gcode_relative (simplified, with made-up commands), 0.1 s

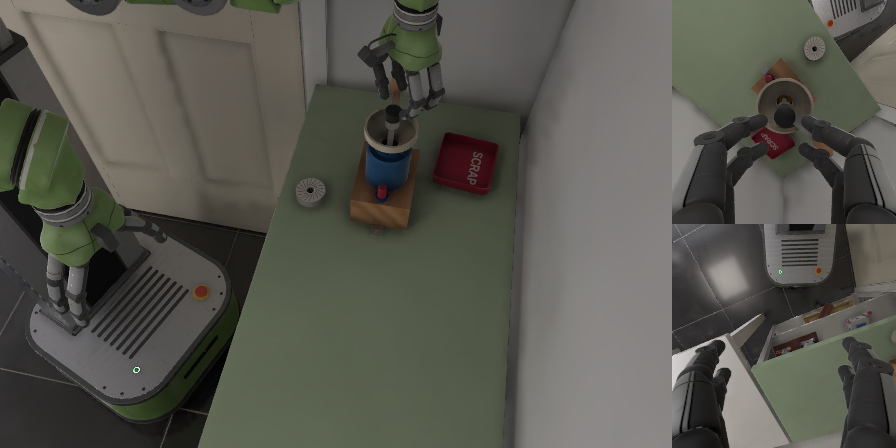R 374 -108 236, 0 0 -100, 0 100 0, 126, tips 18 -74 147, 18 74 147, -18 74 147, -18 -74 147. L 559 360 254, 0 0 -100, -91 41 0, 36, tips 18 26 147, 18 -26 146, -18 -26 146, -18 26 146. Base. Camera 824 -256 918, -29 45 -84, 85 53 0

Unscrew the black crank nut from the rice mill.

T2 G91 G1 X2.8 Y-2.5 Z0.2 A0.0 B0.0 C-12.2 S36.5
